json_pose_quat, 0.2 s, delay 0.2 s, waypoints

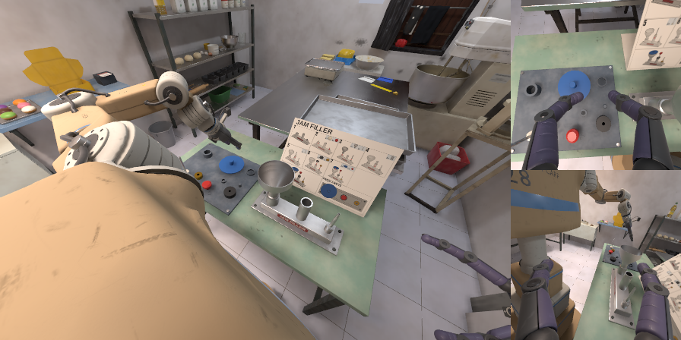R 348 -71 1096, -50 85 -14, 84 52 16, 126, tips 0 -74 146, 0 74 147. L 312 555 1013, 53 17 -83, 33 -94 1, 37, tips 0 27 146, 0 -27 146. Base. Head 54 47. Camera 64 66 1438, 41 55 -73, 80 -59 0
{"right": {"position": [0.348, -0.071, 1.096], "rotation": [0.541, -0.318, -0.684, -0.372], "gripper": 0.126, "thumb": [0.000, -0.074, 0.146], "index": [0.000, 0.074, 0.147]}, "left": {"position": [0.312, 0.555, 1.013], "rotation": [0.043, -0.943, -0.162, -0.288], "gripper": 0.037, "thumb": [0.000, 0.027, 0.146], "index": [0.000, -0.027, 0.146]}, "base": [0.000, 0.000, 0.000], "head": [0.934, 0.812]}

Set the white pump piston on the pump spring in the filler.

{"right": {"position": [0.348, -0.070, 1.096], "rotation": [0.540, -0.318, -0.685, -0.372]}, "left": {"position": [0.268, 0.598, 1.015], "rotation": [0.060, -0.936, -0.236, -0.256], "gripper": 0.038}, "head": [0.921, 0.814]}
